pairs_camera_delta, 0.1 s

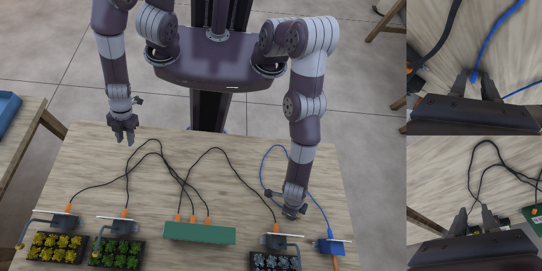R -292 18 803, -15 72 68, 95 29 -10, 34. L 353 306 843, 28 61 74, 54 -74 40, 34. Base. Camera 891, 4 -45 -89

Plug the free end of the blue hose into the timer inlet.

R: position x=+0 y=+0 z=+0 rotation rx=+0.0 ry=-0.1 rz=+0.0 | L: position x=+1 y=+1 z=+3 rotation rx=+0.1 ry=+0.0 rz=+0.0 grip=-34 | base forward=+0 left=+0 turn_left=+0.0
